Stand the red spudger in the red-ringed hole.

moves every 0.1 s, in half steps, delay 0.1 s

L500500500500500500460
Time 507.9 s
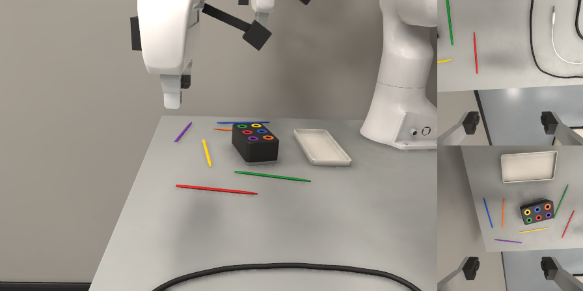C522 R522521463500600500496500400080e631421470 L486532363500600500496500400080e581426316

L501504506500500498460
L502510516499500496460
L502526534499502488460
L502542553498504476473
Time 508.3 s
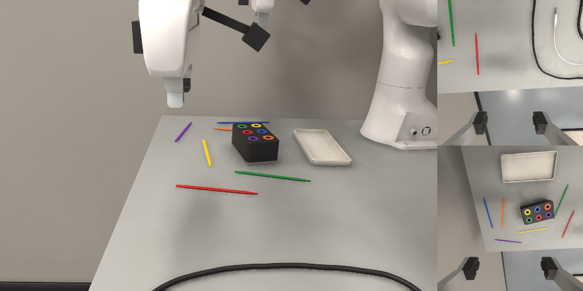C522 R522521463500600500496500400080e631421470 L487534366503600500496500400051e581427318

L506562568498506466500
L508576576498506459500
L507590574496506456500
L507596570496506458500
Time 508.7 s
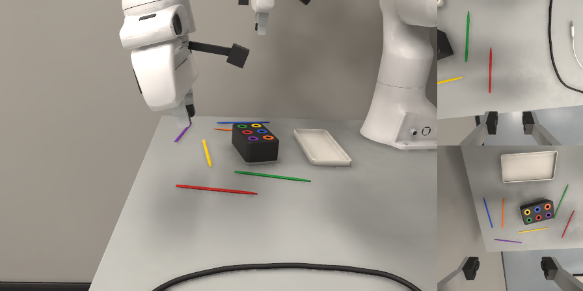C522 R522521463500600500496500400080e631421470 L488548381529596497491500400032e570439334

L506596558497506460500
L505588546497506464500
L503572530498504476500
L500550518502500489500
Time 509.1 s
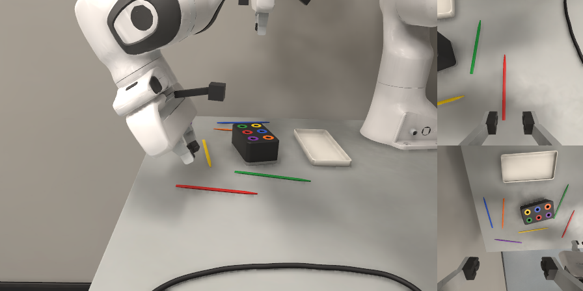C522 R522521463500600500496500400080e631421470 L489568393554583492486499401032e554465345

L498528509501498498500
L499514502
hold
hold
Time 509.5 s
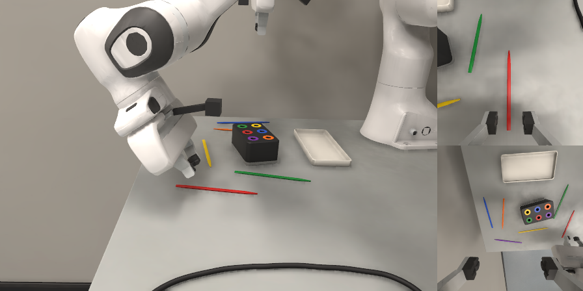C522 R522521463500600500496500400080e631421470 L489574395557582492486500401032e550473346

L500502500
L500510502
L501520504
L503534503e498524509
L502542501e498528511
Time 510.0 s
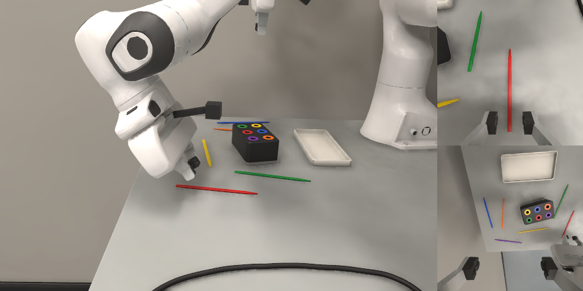C522 R522521463500600500496500400080e631421470 L490576396557582492486500401032e550474346

L500532502
L498514500
hold
hold
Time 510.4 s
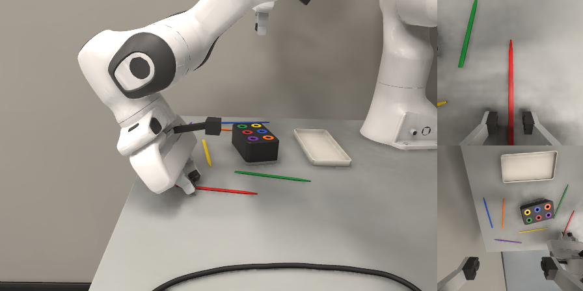C522 R522521463500600500496500400080e631421470 L490582396557582492486500401032e549479348

L500500500500500500468
L500500500
hold
hold
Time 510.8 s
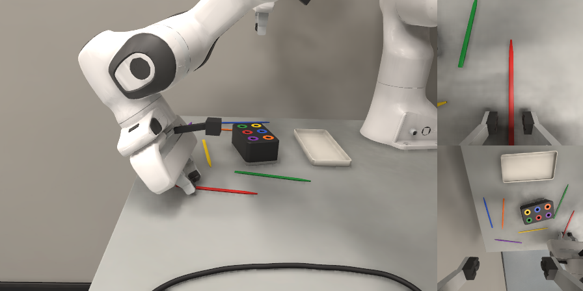C522 R522521463500600500496500400080e631421470 L490583396557582492486500401025e549479348

hold
hold
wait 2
L500488500
L500474502501506504500
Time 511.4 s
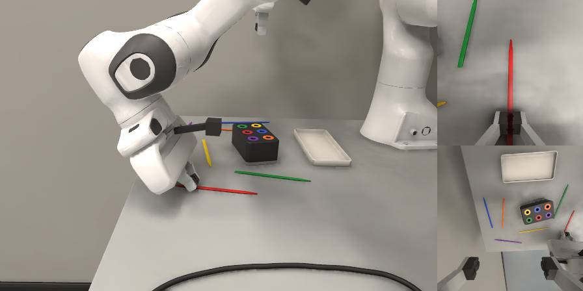C522 R522521463500600500496500400080e631421470 L490583396557582492486500401006e549479348

L501452506504518516500
L507438513506530525500
L512424524511542536500
L517420529514550542500
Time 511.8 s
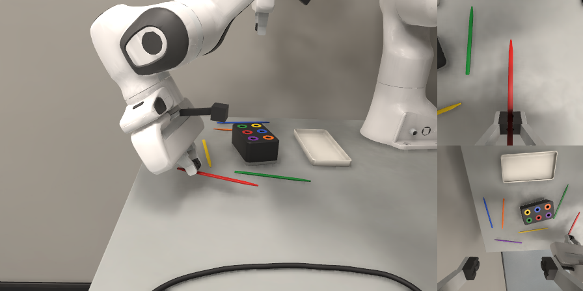C522 R522521463500600500496500400080e631421470 L490573397547588488474501403006e555469348

L523416538520554542500
L527420543524554541500
L528422547530554538500
L528424547533554533500
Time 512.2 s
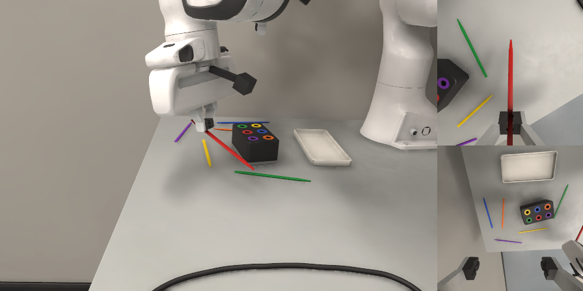C522 R522521463500600500496500400080e631421470 L495556405513599491438501421006e571448345

L527430545538552530500e540444453
L530438548541552525500
L529454544540550519500
L526466539538546513500
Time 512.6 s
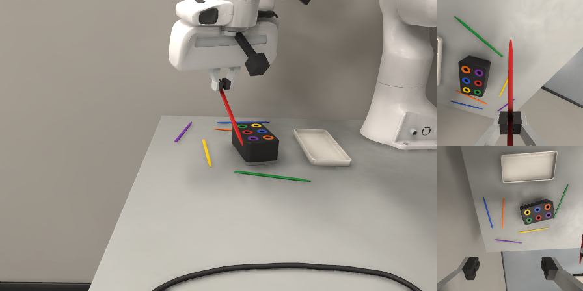C522 R522521463500600500496500400080e631421470 L501540415491598519411501454006e580435334

L523478536535540510500
L521484534532536507500
L522492530530534503500
L522498530529534501500
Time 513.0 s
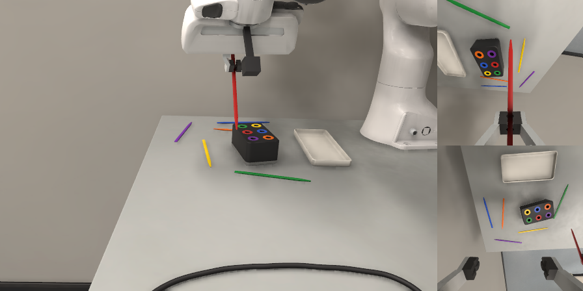C522 R522521463500600500496500400080e631421470 L507534424493588547401500486006e578433329

L524502531530536497500
L524504531534538494500
L522506530537542493500
L521510526537542491500e459522502
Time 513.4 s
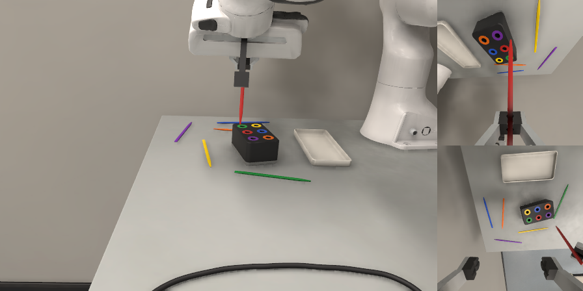C522 R522521463500600500496500400080e631421470 L512534430509575566401501513006e572434327

L514510517528532489500
L509512510519520491500
L503510505509510496500
L502508501
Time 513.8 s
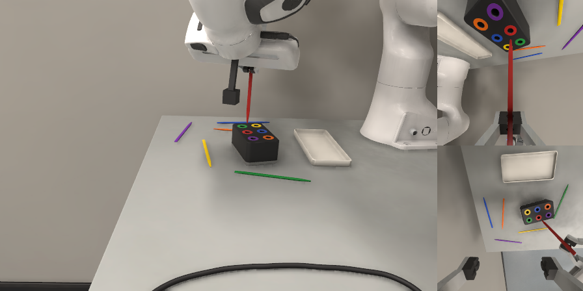C522 R522521463500600500496500400080e631421470 L515537435530558575407501537006e565439327

L500502500500502500500
hold
hold
hold
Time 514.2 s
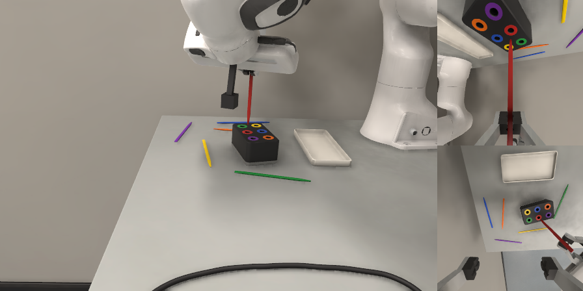C522 R522521463500600500496500400080e631421470 L515538435532557575408501539006e564440327

L500504500
L500508500
L500514500
L498520499
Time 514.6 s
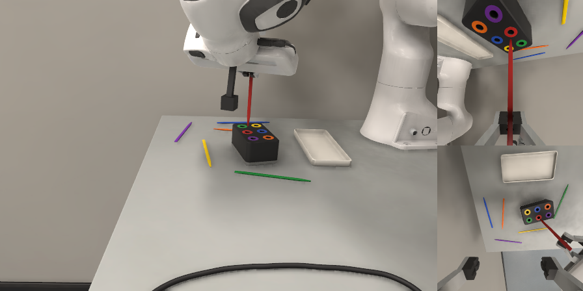C522 R522521463500600500496500400080e631421470 L515539435532557575408501539006e563440328

L498528499
L500534500
L502540500
L500542500
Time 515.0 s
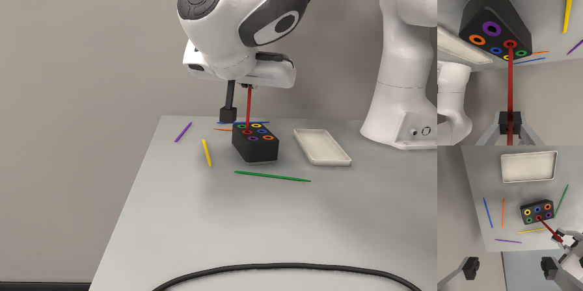C522 R522521463500600500496500400080e631421470 L515546435532557575408501539006e561443329

L500536500
L500528500
L500516498
L500506498
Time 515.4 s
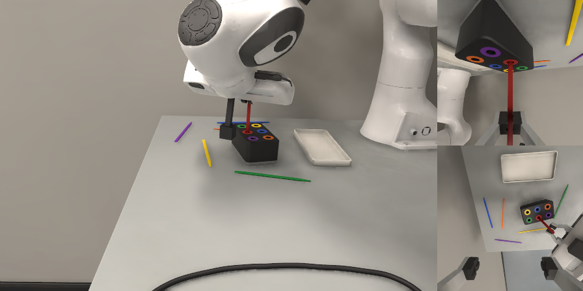C522 R522521463500600500496500400080e631421470 L515553435532557575408501539006e558447331

hold
hold
L498500500500500500528
hold
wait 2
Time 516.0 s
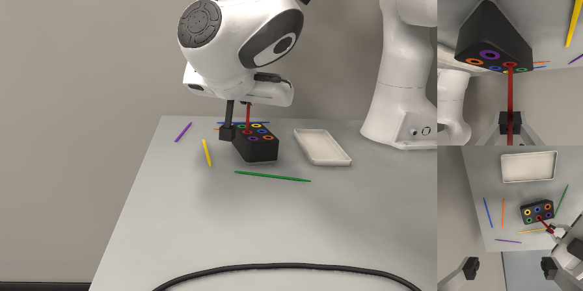C522 R522521463500600500496500400080e631421470 L515553435532557575408501539012e557447331

hold
hold
L499496494
L494488485
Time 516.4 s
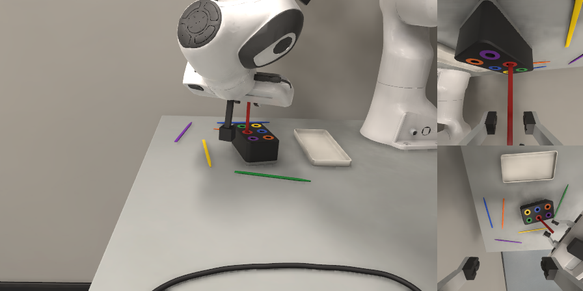C522 R522521463500600500496500400080e631421470 L515553434532557575408501539034e557447331

L486470466
L477450448
L470432435
L469420431
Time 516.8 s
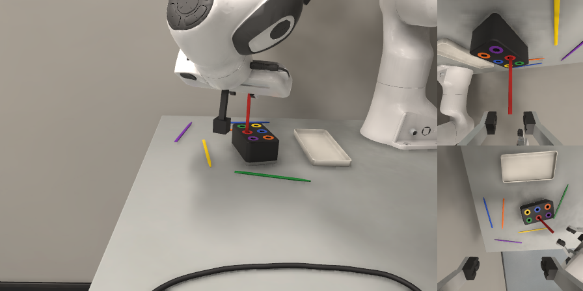C522 R522521463500600500496500400080e631421470 L511545426532557576408501538034e560442326

L476430442
L487456464
L496480484
R500500500
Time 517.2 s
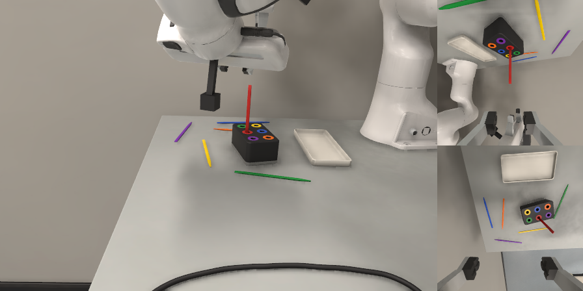C522 R522521463500600500496500400080e631421470 L507532415532557576408501538034e566434318

hold
L500500500
hold
hold
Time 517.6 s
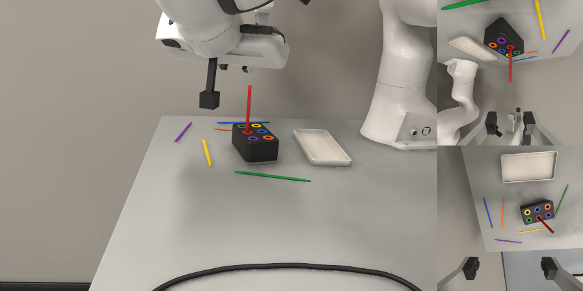C522 R522521463500600500496500400080e631421470 L507532415532557575408501539034e566433317

hold
hold
hold
hold
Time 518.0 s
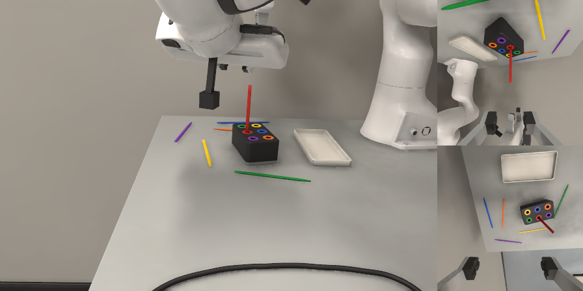C522 R522521463500600500496500400080e631421470 L507532415532557575408501539034e566433317

done
